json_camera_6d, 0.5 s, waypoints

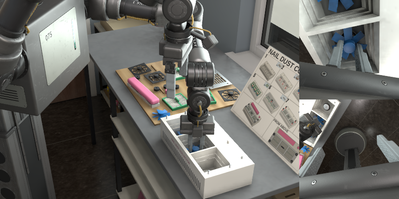R 71 -46 1091, 1 84 54, -31 52 -80, 110. L 157 164 1446, 2 84 54, 100 2 -6, 25. Base. Camera 988, -1 -84 -54
{"right": {"position": [0.071, -0.046, 1.091], "rotation": [0.950, 0.158, -0.270, -0.312, 0.518, -0.796], "gripper": 0.110}, "left": {"position": [0.157, 0.164, 1.446], "rotation": [0.057, -0.541, 0.839, 0.998, 0.018, -0.056], "gripper": 0.025}, "base": [0.000, 0.000, 0.000]}

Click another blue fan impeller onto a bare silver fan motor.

{"right": {"position": [0.071, -0.046, 1.091], "rotation": [0.950, 0.158, -0.270, -0.312, 0.518, -0.796], "gripper": 0.110}, "left": {"position": [0.158, 0.172, 1.451], "rotation": [0.057, -0.541, 0.839, 0.998, 0.017, -0.057], "gripper": 0.000}, "base": [0.000, 0.000, 0.000]}
